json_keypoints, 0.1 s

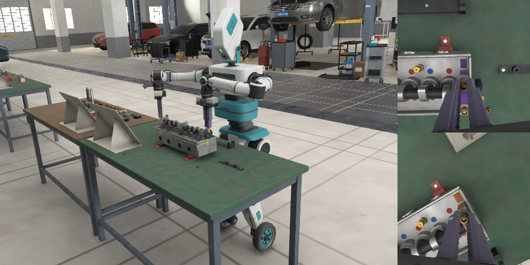R 437 -291 187, 1 0 -100, -63 -77 0, 12. L 391 120 188, -1 0 -100, -11 99 0, 12. Base. Camera 1668 1564 763, -61 -73 -30, -76 65 -5
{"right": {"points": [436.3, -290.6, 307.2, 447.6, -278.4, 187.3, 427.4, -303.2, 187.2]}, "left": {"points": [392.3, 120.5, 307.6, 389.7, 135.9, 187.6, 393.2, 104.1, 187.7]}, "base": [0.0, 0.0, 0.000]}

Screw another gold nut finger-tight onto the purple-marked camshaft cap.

{"right": {"points": [436.1, -290.6, 307.4, 446.3, -287.6, 187.4, 427.8, -295.1, 187.3]}, "left": {"points": [393.0, 121.0, 306.7, 396.6, 129.4, 186.6, 389.0, 110.9, 186.8]}, "base": [-0.1, 0.0, 0.000]}
